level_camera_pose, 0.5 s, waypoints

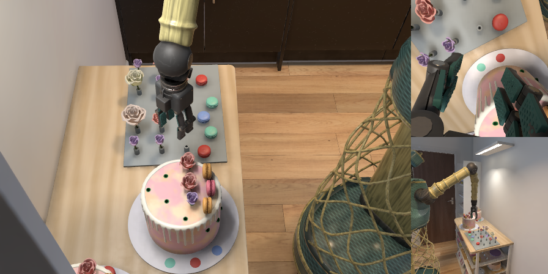R -80 959 759, -3 100 -2, 75 1 -66, 55. Camera 1169, 0 80 60, 100 0 0
R480740440497600498575501434055

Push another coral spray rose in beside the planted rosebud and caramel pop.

R475748455496600498545500411055
